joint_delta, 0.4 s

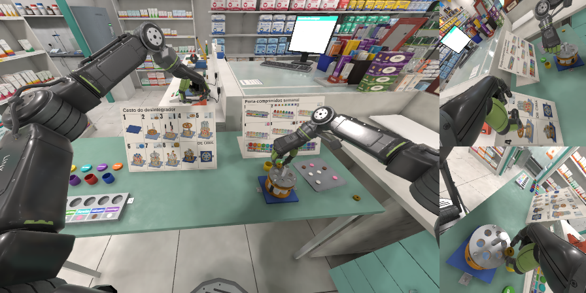R joints 89 32 -94 61 128 -78 -82, 549 -147 115, 1 0 -100, -26 97 0, 13, tips 15 28 124, 16 66 125, 7 45 70, -10 42 62, -21 41 56. L joints 105 38 -80 64 106 -77 -21, 603 201 321, 0 -1 -100, -64 77 0, 16, tips 17 -25 107, 17 -69 108, 7 -44 74, -10 -41 66, -21 -39 60. Torso joints 459. Base. Camera 108 16 557, 74 14 -66, 19 -98 0

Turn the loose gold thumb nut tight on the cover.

R500499500498500500499494t483505500i516495500m500500499r500500500l500500500 L500499500499500500499501t499500500i500501500m500500499r500500500l500500500 B500500500
